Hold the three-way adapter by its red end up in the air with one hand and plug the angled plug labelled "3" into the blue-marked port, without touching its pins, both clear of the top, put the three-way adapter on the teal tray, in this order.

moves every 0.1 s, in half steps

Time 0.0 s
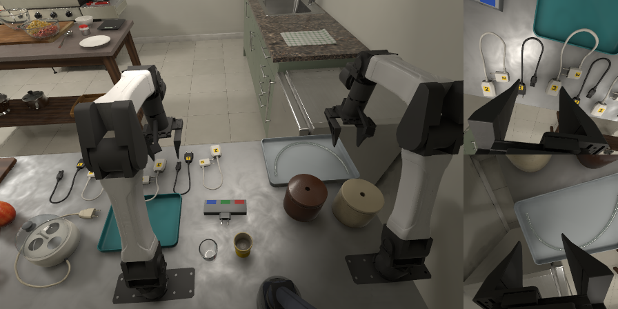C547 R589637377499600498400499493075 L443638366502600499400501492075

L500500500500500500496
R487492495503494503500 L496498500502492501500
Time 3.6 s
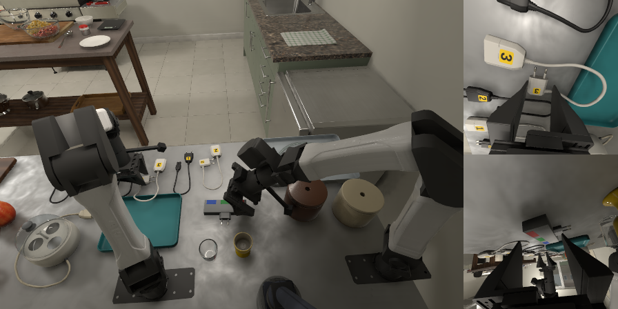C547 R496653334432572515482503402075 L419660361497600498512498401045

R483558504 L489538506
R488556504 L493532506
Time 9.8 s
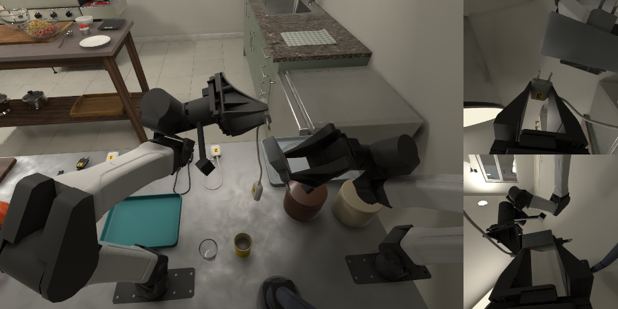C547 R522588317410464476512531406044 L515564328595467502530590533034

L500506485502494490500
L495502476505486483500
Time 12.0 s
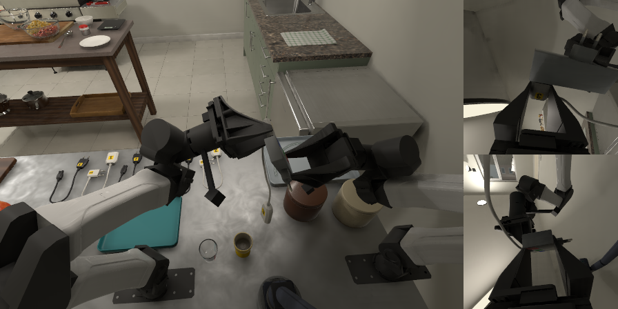C547 R522587317410463476513531406044 L516567319590458510537587533034

hold
R506488496504500506500
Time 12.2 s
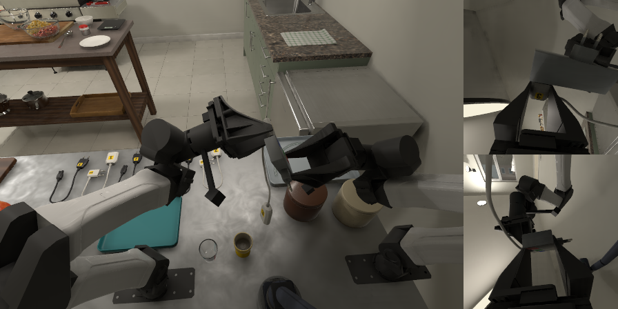C547 R522587317410463476513531406044 L516567319590458510537587533034

hold
hold
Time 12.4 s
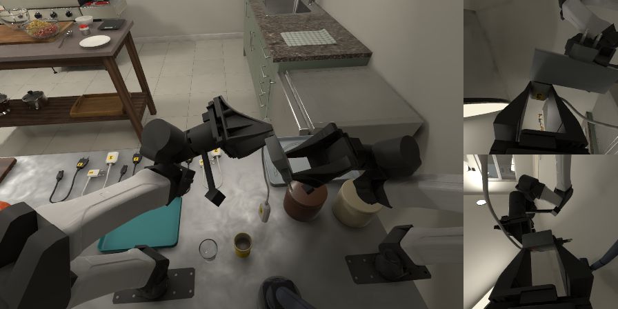C547 R522587316411463475513531406044 L516567319590458510537587533034

hold
hold
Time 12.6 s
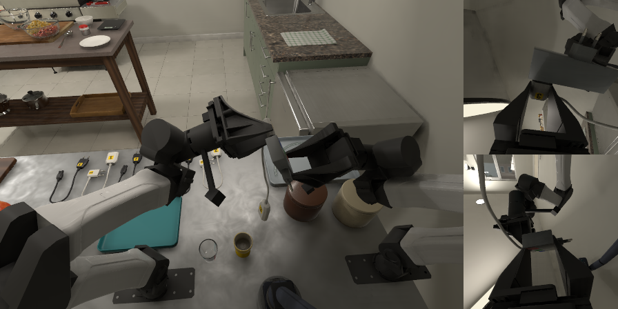C547 R522586316411462475513532406044 L516567319590458510537587533034

hold
R502488510496506505500 L499494493501502498500
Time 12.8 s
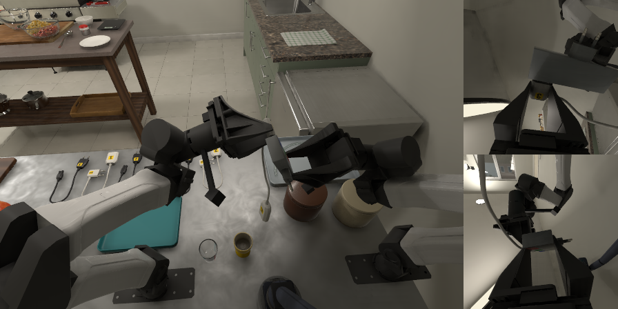C547 R522586316411462475513532406044 L516567319590458510537587533034

R501484520493510506500 L497494486502506501500
R499486523490510504500 L495492481503508499500
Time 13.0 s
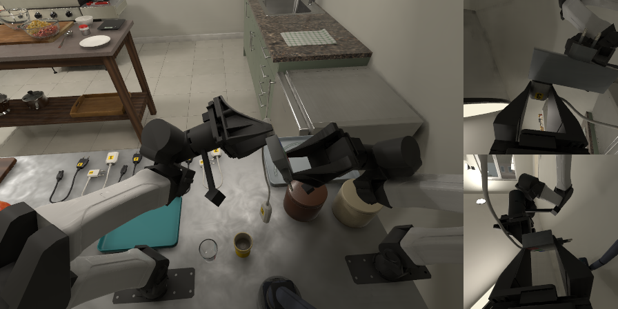C547 R522586317411462476512531406044 L516567319590458510537587533034

R498490525 L494490478504510500500
R499492519495508502500 L499492480504506500500
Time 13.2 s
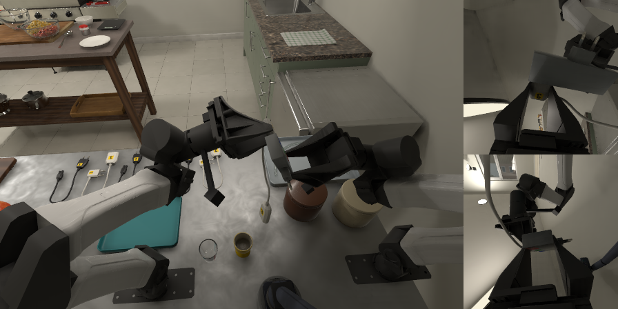C547 R522586317411462477512530405044 L516567319590458510537587532034

R499492517498508504500 L504498484506504500500
R500490522496510505500 L503502486506504502500
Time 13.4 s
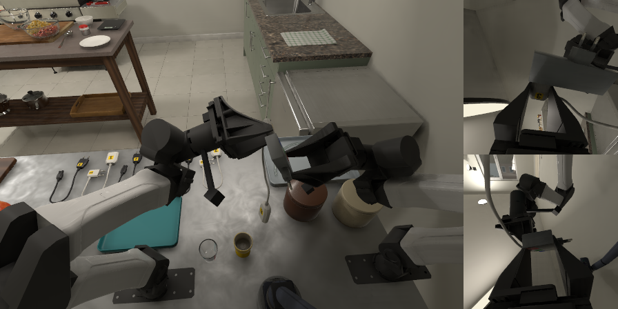C547 R522586317411462477512530405044 L516567319590458510537587532034

R501486524491512505500 L501506487505506504500
R499486528489512506500 L495502485505508504500
R499484530486514507500 L494498478507510503500
R500478537484516508500 L500496463513514501500
R502474548482520512500 L510496446518518499500
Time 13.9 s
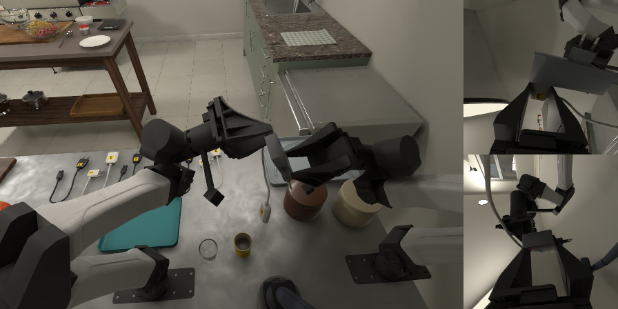C547 R522586317411462477512529405044 L516567318591459509537588532034

R502478568480530511500 L510506444520520504500
R500486589481540509500 L506518444520524510500
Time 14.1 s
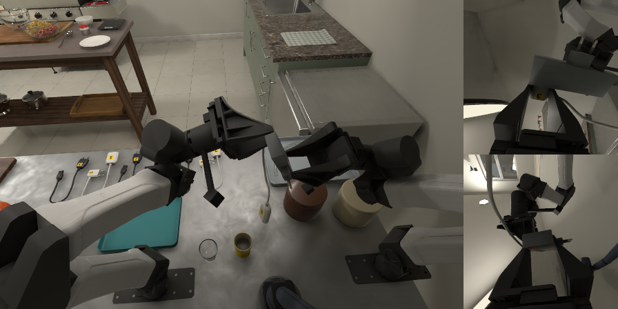C547 R522586317411461477511529405044 L516567317590458508538587532034

R495494595476542505500 L498528447517526516500
R492498594471542503500 L493532443513530521500
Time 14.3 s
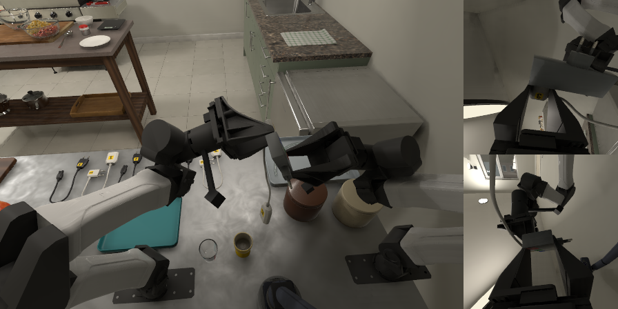C547 R522586318411461478510530405044 L516567317590458508537587533034

R495492591465538507500 L497524434513534516500
R498480588461536512500 L500514422515536511500
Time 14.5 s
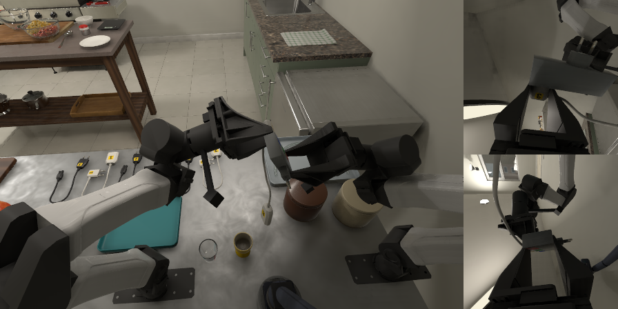C547 R522586318410462479510530405044 L516568318591460507536587533034

R504474599461542516500 L502512412520536508500
R507472604466546519500 L501512414523534507500
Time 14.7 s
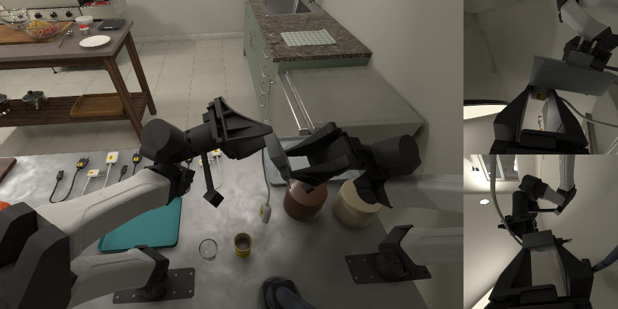C547 R522586318410461479510529405044 L516567317591459507536587533034

R508482555485524511500 L499504456513516501500
R507494503501502503500 L495496502502498496500
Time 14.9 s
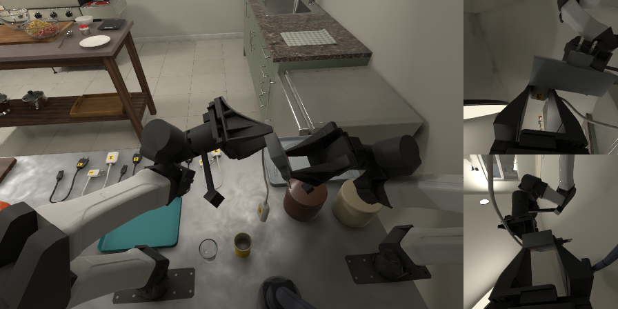C547 R522586318410461479510529405044 L516567317591459507537587533034

R508496490506496502500 L493496512497494497500
R509496489 L493496512497494497500
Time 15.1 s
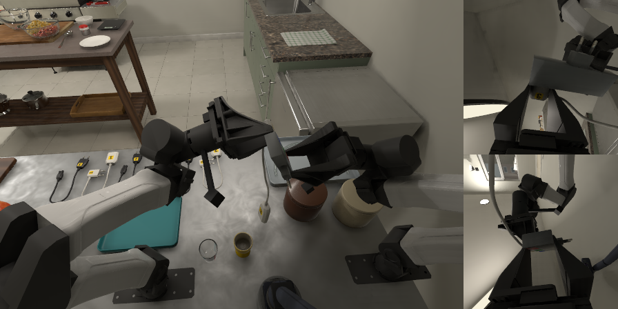C547 R522587318410462478511529405044 L516567318591459509537587533034

R509494489506496502500
R510494491
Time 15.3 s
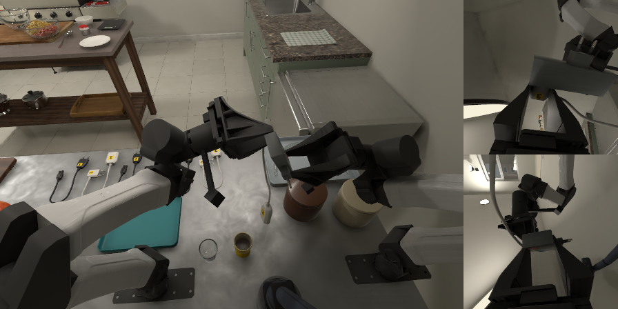C547 R522587318410462478511529405044 L516567319590458510537587533034

hold
hold
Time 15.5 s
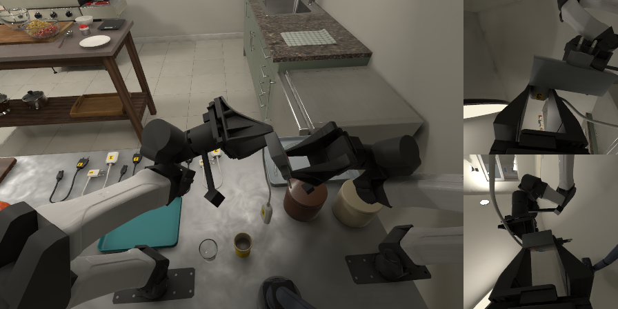C547 R522587318410462478511529405044 L516567319590459510536587533034

hold
L495496502499498497510
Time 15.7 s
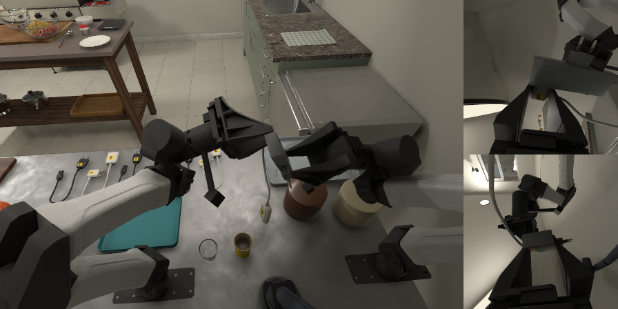C547 R522587318410462478511529405044 L516567319590459510536587533034

L495496502499498497508
hold
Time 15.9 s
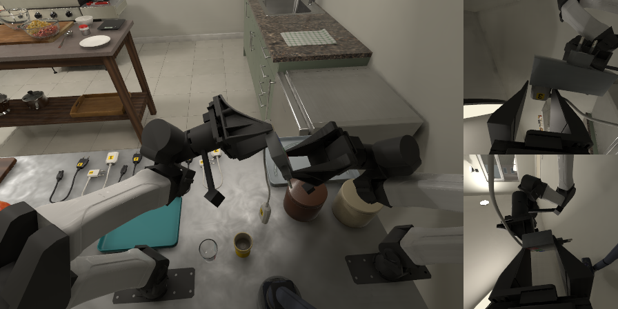C547 R523587318410462477512529405044 L516567319590459510536587533042

hold
L488504502502500496500
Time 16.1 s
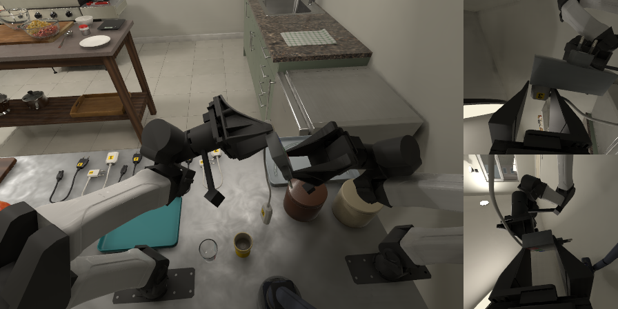C547 R523587318410462477512529405044 L516567319590459510536587532042

L478516502503502493500
L469526502505504493500
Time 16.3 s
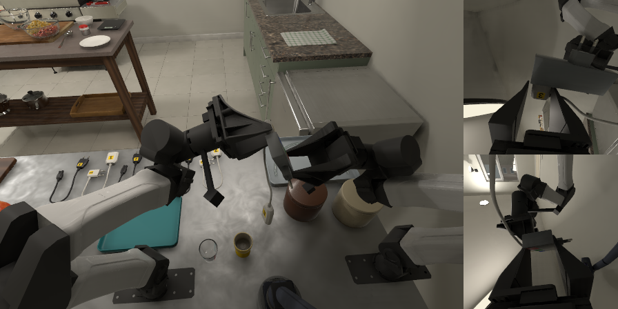C547 R523587318410462477512529405044 L515567319590457510537587533042

L462532502
L464518504503506497476
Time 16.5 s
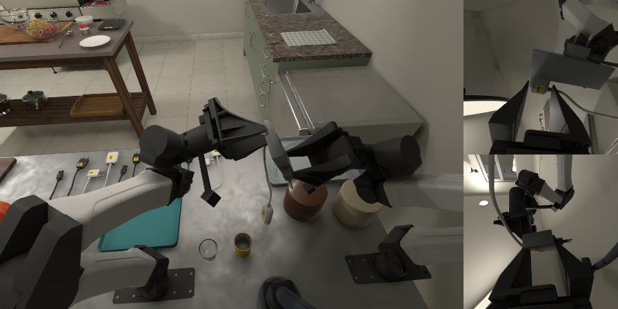C547 R523587318410463477512529405044 L513570321590457511538586533042

L466496503508506497500
L474480515510506498479
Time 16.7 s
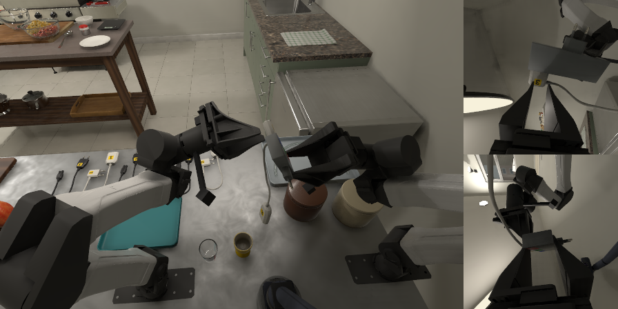C547 R523587317410463477513529405044 L510571322589456510539586533018

L486474533504506500500
L501466544504504500500
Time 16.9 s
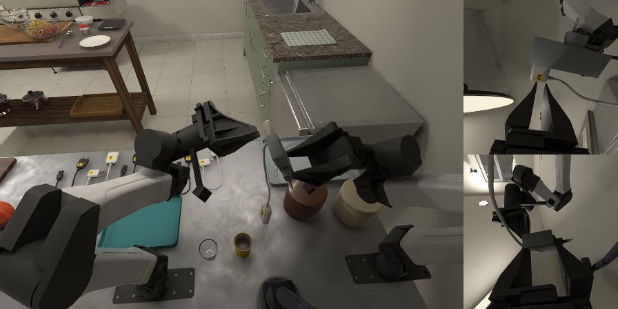C547 R523587317410463477513529405044 L509570324589456510539586534015

L517466544503502497500
L525468528504502495500
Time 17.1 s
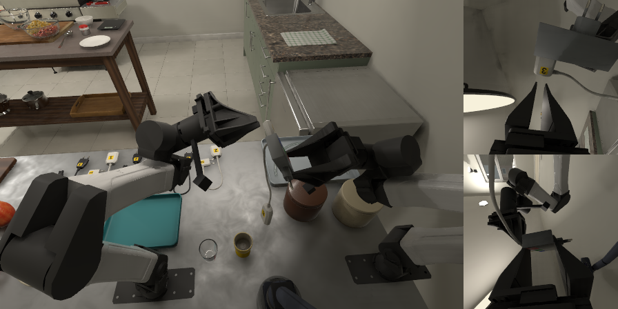C547 R523587317410463476513529405044 L510567328589455509539585535015

L527468509506500496500
L524474499
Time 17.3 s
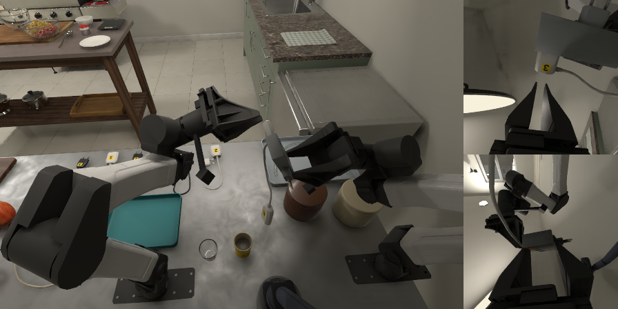C547 R523587317410463476513529405044 L511566329589455508540585535015

L519486497501498498500
L513496501
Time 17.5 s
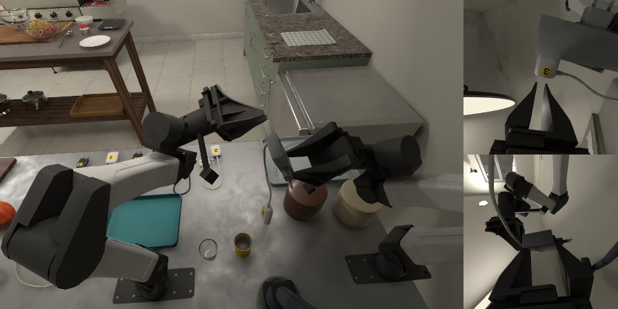C547 R523587317410463476513529405044 L513565328589455507540585535015

L506496500499496497500
hold
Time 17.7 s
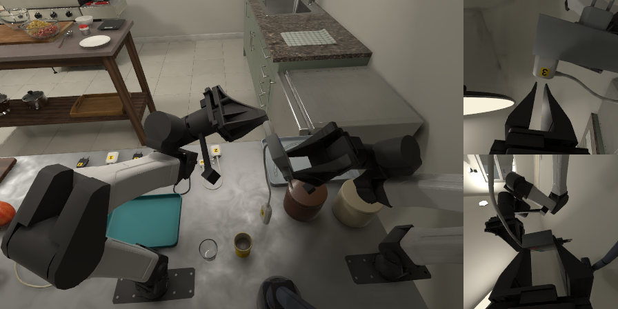C547 R523587317410463476513529405044 L514566328589455507540585534015

hold
hold
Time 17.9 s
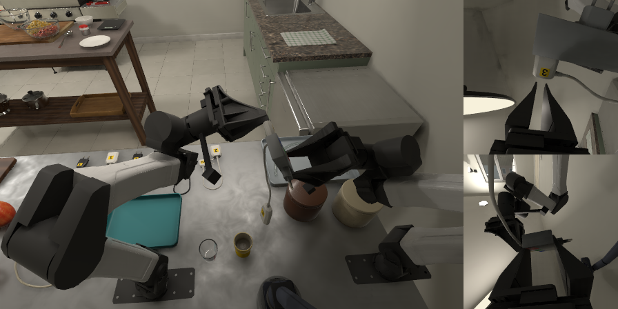C547 R523587317410463476513529405044 L514565328589455508540585535015

L501494498
R504492500 L502492490504496495500
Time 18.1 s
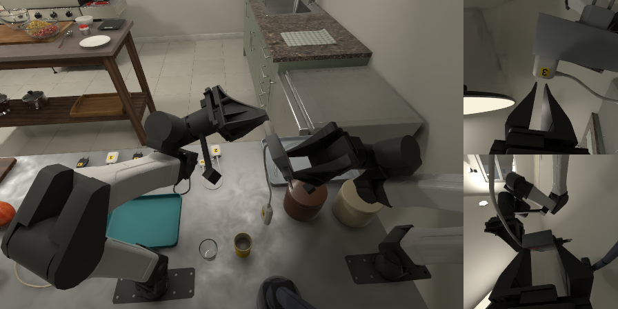C547 R523587317410463476513529405044 L514565329589455508540585535015

R506490502504502506500 L501490483506494490500
L504496480506494492500
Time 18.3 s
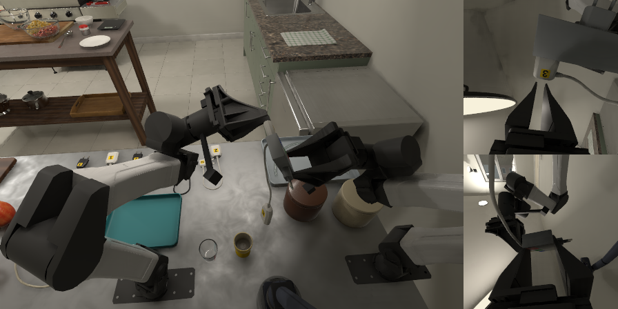C547 R523587317410463476513530405044 L514565328588453508541584536015

R504490506502504505500 L504504480502496496500
R504490517498508506500 L504506474504502500500
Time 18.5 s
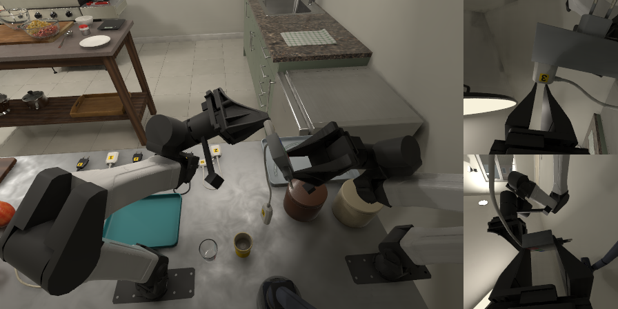C547 R523587318410462477512530405044 L515565326588453508542583536015

R503488534489516506500 L505506461509510504500
R503486566476530510500 L506516433516520509500
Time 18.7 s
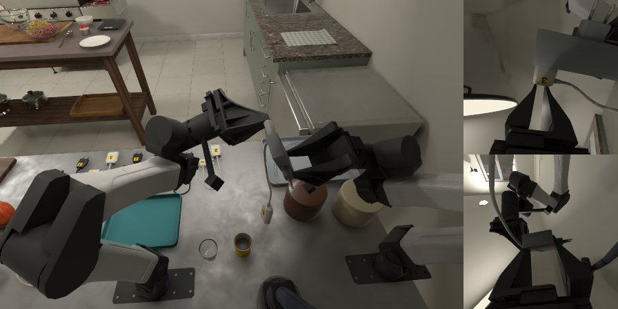C547 R523587318410462477512529405044 L515565325588452507542583537015

R505484604462546513500 L507532399526532515500
R511484647450564516500 L505546362537546522500
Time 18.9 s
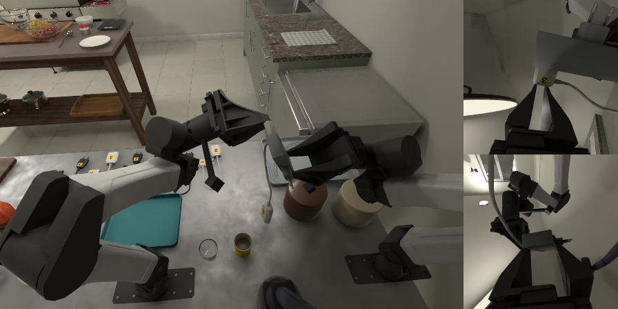C547 R523587318410462478511529405044 L515566324588453506542583537015

R517486691436582519500 L502560332547558528500
R525492722425598523500 L494570316555568534500
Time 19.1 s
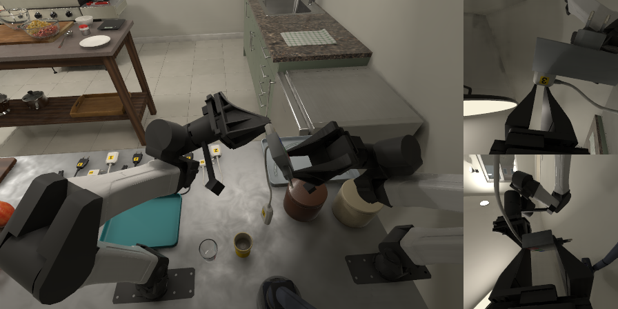C547 R523587319410462479511528405044 L515566322588453505542583537015

R530498748417610524500 L488580298563576537500
R533498751416612526500 L487580296564578539500
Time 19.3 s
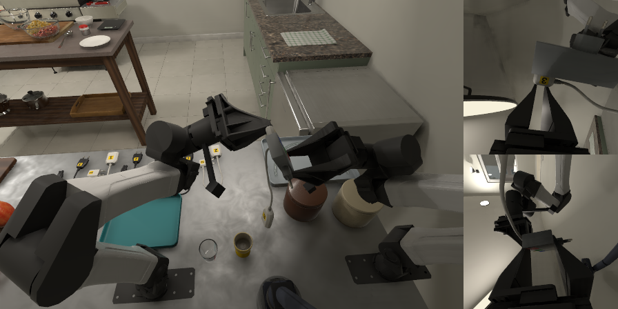C547 R523587320410462480510527404044 L516567321588453504542583536015

R531494740420606526500 L485574310561572536500
R520484683439580522500 L492556352548556526500
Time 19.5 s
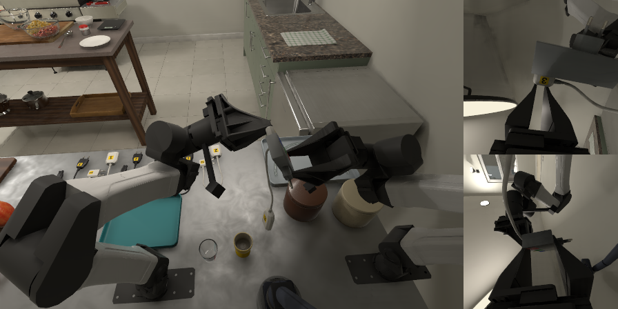C547 R523587320409462480509527404044 L516567321588453504542583537015

R509480620461552516500 L501536403530536517500
R507484557483524510500 L501516455514516508500
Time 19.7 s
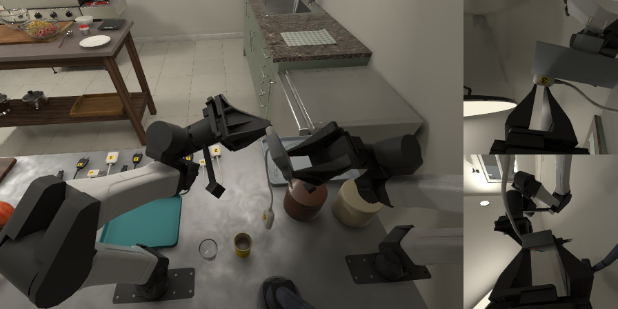C547 R523587320409463480510528404044 L515567321588453505542583536015

R508488506501502507500 L501498498500498500500
R509492495505496504500 L501494509498494499500
